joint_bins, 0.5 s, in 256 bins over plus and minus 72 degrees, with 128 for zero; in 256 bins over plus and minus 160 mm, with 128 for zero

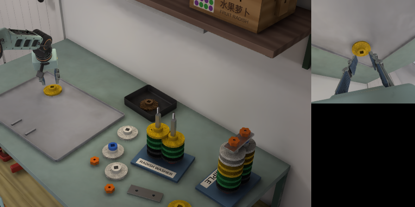R joints -47 71 -23 50 42 41 139, 629 505 73, 24 35 -91, -84 55 -1, 45. Torso joints 424. Base. Camera -165 -939 1116, 57 57 -59, 71 -70 0

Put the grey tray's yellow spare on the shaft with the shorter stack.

129 134 128 121 128 129 130 83 128 128 128 128
